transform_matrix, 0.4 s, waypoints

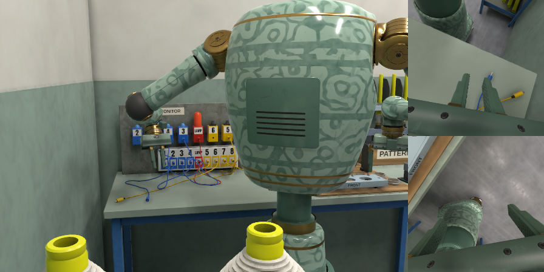R 363 -242 133, 0 0 -100, 0 -100 0, 110. L 112 538 127, -34 -35 -87, -72 70 0, 24. Base. Camera -1039 -239 470, 88 45 -17, 45 -89 -1
right matrix: 1.000 0.000 0.000 0.363 0.000 -1.000 0.000 -0.242 0.000 0.000 -1.000 0.133; gripper: 0.110
left matrix: -0.608 -0.719 -0.338 0.112 -0.627 0.695 -0.352 0.538 0.487 -0.002 -0.873 0.127; gripper: 0.024
base: 0.000 0.000 0.000

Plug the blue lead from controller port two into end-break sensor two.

right matrix: 1.000 0.000 0.000 0.362 0.000 -1.000 0.000 -0.242 0.000 0.000 -1.000 0.133
left matrix: -0.766 -0.479 -0.429 0.075 -0.422 0.878 -0.227 0.563 0.485 0.007 -0.874 0.049
